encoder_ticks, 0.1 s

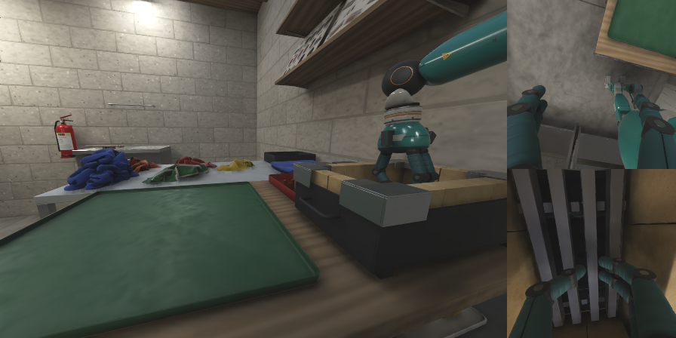R joints 81 109 -76 108 -75 78 30, 366 -479 86, -12 2 -99, -97 20 12, 18, tips 0 -17 144, 12 18 146, -12 18 147. L joints 112 114 -60 125 -56 107 -46, 301 364 303, 0 0 -100, 0 -100 0, 126, tips 0 75 145, 12 -74 147, -12 -74 147. Torso joints 437. Base. Head -26 12. Camera 188 -41 209, 88 -43 -20, -43 -90 0
2966,3284,1187,3280,1200,2933,2384,18,0,-17,144,12,18,146,-12,18,147,3323,3342,1369,3466,1415,3269,1525,126,0,75,145,12,-74,147,-12,-74,147,437,0,0,2048,1755,2179

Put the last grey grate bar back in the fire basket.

2993,3303,1223,3277,1225,2998,2381,18,0,-17,144,12,17,147,-12,19,147,3323,3342,1370,3466,1415,3269,1525,126,0,75,145,12,-74,147,-12,-74,147,437,0,0,2048,1756,2179
